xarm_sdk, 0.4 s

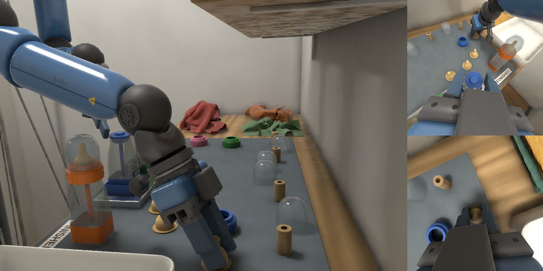R 635 -341 31, 45 -11 -88, -23 -97 0, 31. L 406 -126 162, 54 -57 -62, -73 -69 0, 48. Base. Camera 700 -765 306, -18 95 -24, 98 17 -5
right.set_servo_cartesian([635.3, -341.2, 31.2, 180.0, -27.8, -13.2])
right.set_gripper_position(282)
left.set_servo_cartesian([405.8, -125.9, 162.4, 179.9, -52.0, -46.4])
left.set_gripper_position(430)
base.move(0.0, 0.0, 0.0)

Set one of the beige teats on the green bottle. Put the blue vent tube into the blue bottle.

right.set_servo_cartesian([635.5, -341.3, 34.3, 180.0, -27.8, -13.2])
right.set_gripper_position(257)
left.set_servo_cartesian([405.7, -125.8, 161.6, 179.9, -51.9, -46.4])
left.set_gripper_position(506)
base.move(0.1, -0.1, 0.0)
